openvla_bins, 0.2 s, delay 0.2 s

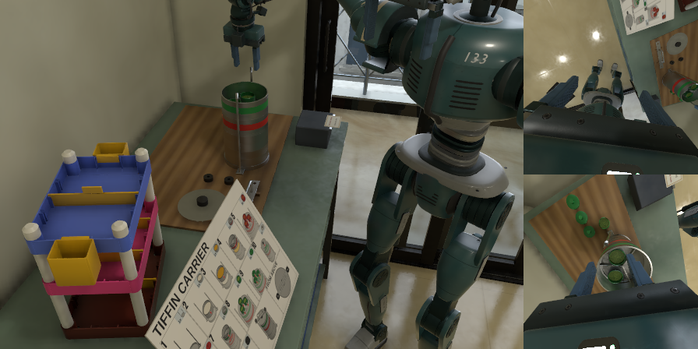R -45 -331 1462, 6 74 67, 90 25 -35, 55. L 238 -235 865, 1 80 60, -66 -44 61, 110. Base. Camera 916, -1 -80 -60

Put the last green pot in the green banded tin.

128 126 159 119 130 136 128 128 128 128 128 128 128 255 128 128 128
